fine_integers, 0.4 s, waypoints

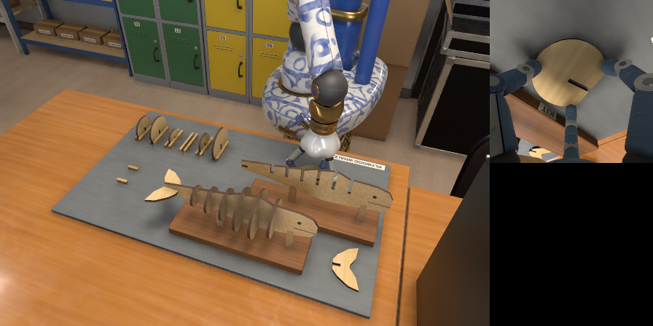R 386 200 30, 1 0 -100, -50 87 0, 82, tips 0 -49 146, 43 24 146, -42 24 146. Base. Camera 1045 424 686, -62 -41 -67, -55 84 -1
38627,20019,3012,-8030,30301,45,8245,0,-4949,14618,4296,2437,14614,-4248,2402,14639,0,0,0

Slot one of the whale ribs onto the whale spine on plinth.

38109,19103,2910,-6060,30755,46,6784,0,-4449,14618,3196,1837,14514,-3048,1802,14539,-43,-92,-1
